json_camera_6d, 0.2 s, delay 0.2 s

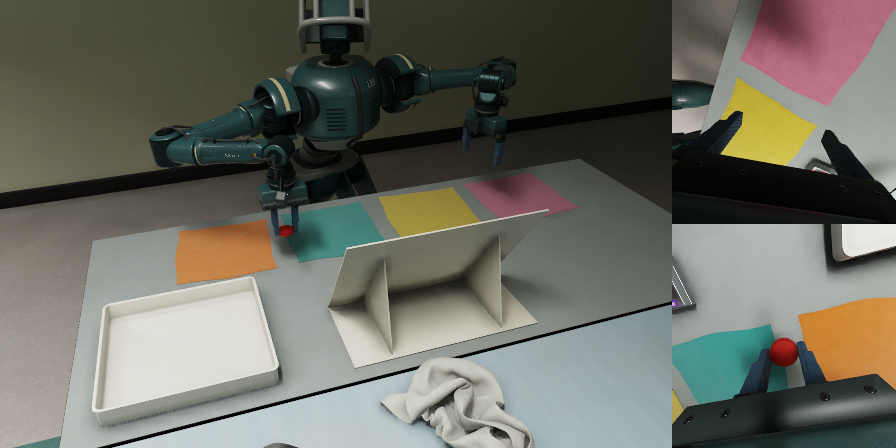R -125 10 1331, 2 85 52, -96 17 -24, 36. L 411 -198 1508, 3 85 53, 52 44 -73, 110. Base. Camera 807, -2 -85 -53
{"right": {"position": [-0.125, 0.010, 1.331], "rotation": [0.294, 0.495, -0.818, -0.956, 0.173, -0.239], "gripper": 0.036}, "left": {"position": [0.411, -0.198, 1.508], "rotation": [0.854, -0.296, 0.429, 0.520, 0.444, -0.729], "gripper": 0.110}, "base": [0.000, 0.000, 0.000]}

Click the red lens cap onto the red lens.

{"right": {"position": [-0.031, 0.002, 1.333], "rotation": [0.293, 0.494, -0.818, -0.956, 0.176, -0.237], "gripper": 0.027}, "left": {"position": [0.411, -0.198, 1.508], "rotation": [0.854, -0.295, 0.429, 0.520, 0.445, -0.729], "gripper": 0.110}, "base": [0.000, 0.000, 0.000]}
